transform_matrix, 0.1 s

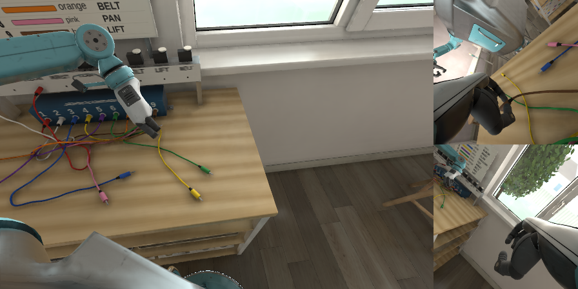R 433 -303 255, 16 23 -96, 76 59 27, 10, tips 17 29 106, 18 65 107, 6 44 74. L 427 314 70, 19 -12 -97, 53 85 0, 1, tips 17 -35 106, 19 -56 108, 7 -45 63. Base. Camera 184 29 446, 56 23 -79, 38 -92 0
right matrix: -0.633 0.758 0.159 0.433 0.770 0.594 0.231 -0.303 0.080 0.269 -0.960 0.255; gripper: 0.010; thumb: 0.017 0.029 0.106; index: 0.018 0.065 0.107; middle: 0.006 0.044 0.074
left matrix: -0.828 0.527 0.191 0.427 0.513 0.850 -0.123 0.314 -0.227 -0.004 -0.974 0.070; gripper: 0.001; thumb: 0.017 -0.035 0.106; index: 0.019 -0.056 0.108; middle: 0.007 -0.045 0.063
base: 0.000 0.000 0.000

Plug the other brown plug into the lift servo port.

right matrix: -0.633 0.758 0.159 0.433 0.770 0.594 0.231 -0.303 0.081 0.269 -0.960 0.255; gripper: 0.011; middle: 0.006 0.044 0.073
left matrix: -0.945 0.270 0.183 0.461 0.264 0.963 -0.057 0.296 -0.192 -0.006 -0.981 0.097; gripper: 0.000; thumb: 0.019 -0.042 0.103; index: 0.019 -0.050 0.105; middle: 0.007 -0.045 0.062
